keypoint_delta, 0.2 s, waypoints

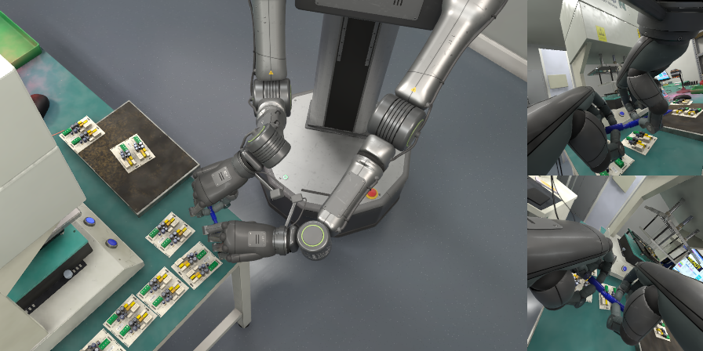R -114 1228 616, -19 98 2, -90 -16 -41, 0, tips 21 46 127, 22 67 129, 8 54 75, -12 51 67, -26 50 61. L -104 1225 561, -66 69 31, 75 60 26, 1, tips 21 -41 127, 22 -67 130, 8 -53 75, -12 -51 67, -26 -50 61. Camera 1329, 1 86 50, 100 -1 0

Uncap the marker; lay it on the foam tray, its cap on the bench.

R497500509504501502496500499t503516491i503483489m500500500r500501499l500500500 L500500500497497499503503502t502482491i504517489m500500501r500500500l500500500
